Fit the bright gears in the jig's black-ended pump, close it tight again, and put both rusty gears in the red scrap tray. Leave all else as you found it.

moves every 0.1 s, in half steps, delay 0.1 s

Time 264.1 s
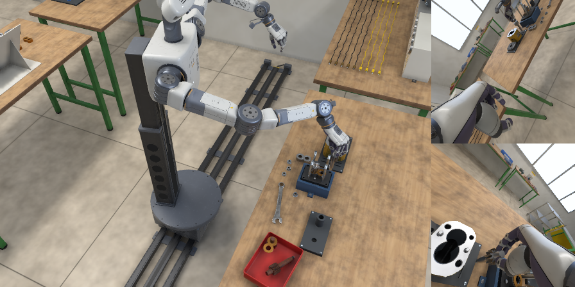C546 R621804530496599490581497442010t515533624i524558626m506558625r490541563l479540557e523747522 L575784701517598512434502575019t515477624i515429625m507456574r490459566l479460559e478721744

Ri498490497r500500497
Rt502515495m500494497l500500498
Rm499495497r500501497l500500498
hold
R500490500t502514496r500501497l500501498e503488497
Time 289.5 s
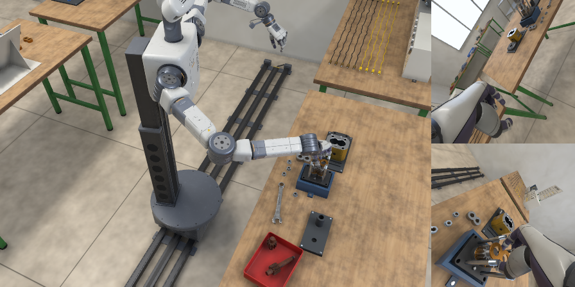C546 R599799512530595489540498592011t515527624i516563625m507545563r490542556l478542551e497748485 L575784701517598512434502575019t515477624i515429625m507456574r490459566l479460559e478721744

R500506500
R501504499
R501504499
R501504499
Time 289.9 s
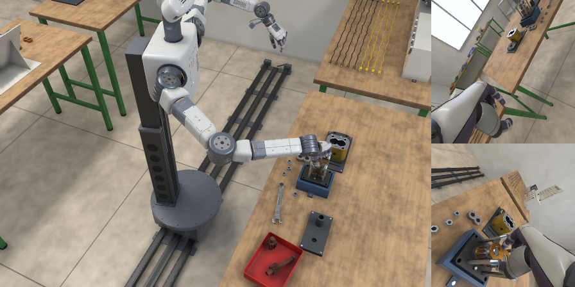C546 R599800512530595489540498592011t515527624i516563625m507545563r490542556l478542551e498748486 L575784701517598512434502575019t515477624i515429625m507456574r490459566l479460559e478721744

R501506501500500503500
R501506501503500506500
R501508499504500510500
R501512499505500512500
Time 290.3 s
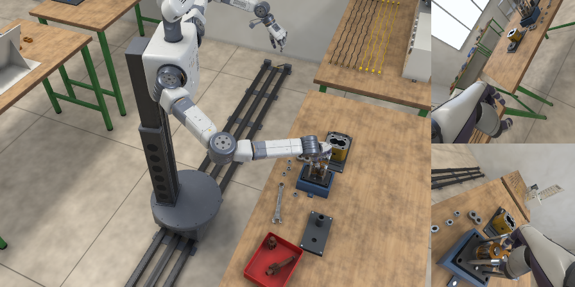C546 R599801512528596490540498592011t515527624i516563625m507545563r490542556l478542551e499749487 L575784701517598512434502575019t515477624i515429625m507456574r490459566l479460559e478721744

R501512499t502510497i501492498r500501499
R500512500501500504500
R499508501
R500500500500500500500
